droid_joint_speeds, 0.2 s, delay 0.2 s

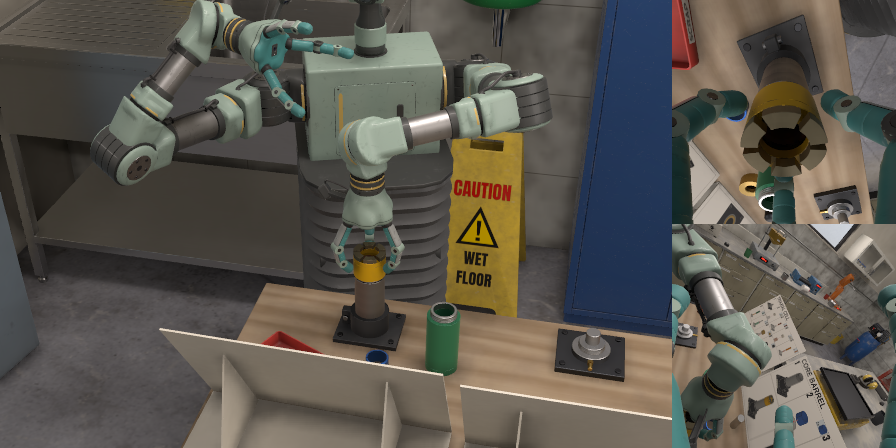R joints 90 48 -17 136 -123 92 -78, 380 -132 518, 67 74 -7, 74 -66 11, 142, tips 0 -82 147, 71 41 147, -71 41 147. L joints 111 5 -100 92 -100 99 -135, 444 -55 165, 0 1 -100, -99 16 0, 63, tips 0 40 147, 34 -20 146, -34 -20 147. Torso joints 279. Camera 1808 -210 1151, -83 6 -55, 9 100 -2

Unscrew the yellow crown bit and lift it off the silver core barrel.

[0.00, 0.00, 0.00, 0.00, 0.00, 0.00, 0.00, 0.00, 0.000, 0.000, 0.000, 0.000, 0.000, 0.000, 0.000, 0.000, 0.000, 0.00, 0.00, 0.00, 0.00, 0.00, 0.00, 0.00, 0.55, 0.000, 0.000, 0.000, 0.000, 0.000, 0.000, 0.000, 0.000, 0.000, 0.000]
